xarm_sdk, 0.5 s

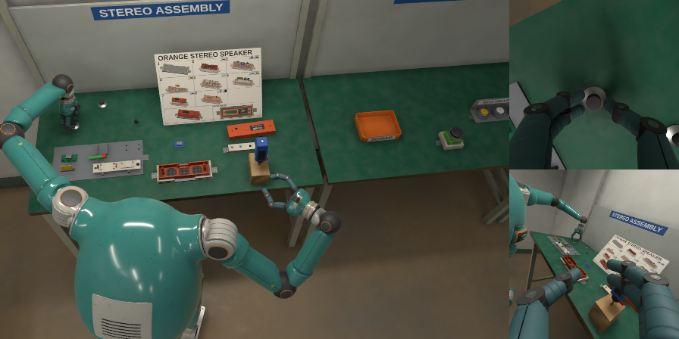R 291 -374 245, 48 87 -7, 80 -41 43, 35, tips 0 -26 145, 12 25 146, -12 25 146. L 569 465 29, -1 12 -99, 99 -15 -3, 25, tips 0 22 145, 12 -20 146, -12 -21 146. Base. Camera -468 -360 1591, 51 3 -86, 14 -99 5
right.set_servo_cartesian([290.8, -373.7, 244.7, 99.1, -64.1, 142.8])
right.set_gripper_position(233)
right.move_thumb(0.0, -26.5, 145.3)
right.move_index(11.5, 25.2, 146.4)
right.move_middle(-11.5, 25.2, 146.4)
left.set_servo_cartesian([568.8, 464.7, 29.1, -178.1, -6.9, 81.1])
left.set_gripper_position(170)
left.move_thumb(0.0, 21.8, 145.4)
left.move_index(11.5, -20.4, 146.3)
left.move_middle(-11.5, -20.7, 146.3)
base.move(0.0, 0.0, 0.0)

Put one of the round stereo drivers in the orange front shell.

right.set_gripper_position(236)
right.move_thumb(0.0, -26.2, 145.5)
right.move_index(11.5, 25.6, 146.5)
right.move_middle(-11.5, 25.6, 146.5)
left.set_servo_cartesian([569.3, 463.9, 25.1, -178.1, -6.9, 81.1])
left.set_gripper_position(115)
left.move_thumb(0.0, 16.9, 145.4)
left.move_index(11.5, -16.4, 146.3)
left.move_middle(-11.5, -16.7, 146.3)
base.move(0.1, 0.0, 0.0)
